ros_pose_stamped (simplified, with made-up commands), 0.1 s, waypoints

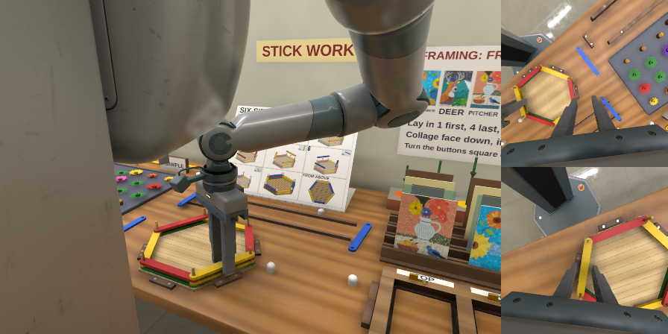R 308 -26 37, 0 0 -100, 67 74 0, 36. L 485 200 192, 0 0 -100, 67 74 0, 36. Base. Camera -237 -238 440, 91 25 -32, 26 -96 -1
right_pose: {position: {x: 0.3077, y: -0.0259, z: 0.0370}, orientation: {x: -0.358, y: -0.934, z: 0.000, w: 0.001}}
right_gripper: {position: 0.0359}
left_pose: {position: {x: 0.4847, y: 0.1998, z: 0.1918}, orientation: {x: -0.361, y: -0.933, z: 0.000, w: 0.001}}
left_gripper: {position: 0.0358}
base: {forward: 0.0000, left: 0.0000, turn_left: 0.000}

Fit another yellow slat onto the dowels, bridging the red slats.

right_pose: {position: {x: 0.3078, y: -0.0261, z: 0.0969}, orientation: {x: -0.351, y: -0.936, z: 0.003, w: 0.001}}
left_pose: {position: {x: 0.4846, y: 0.1990, z: 0.1921}, orientation: {x: -0.357, y: -0.934, z: 0.000, w: 0.000}}
base: {forward: 0.0000, left: 0.0002, turn_left: 0.000}
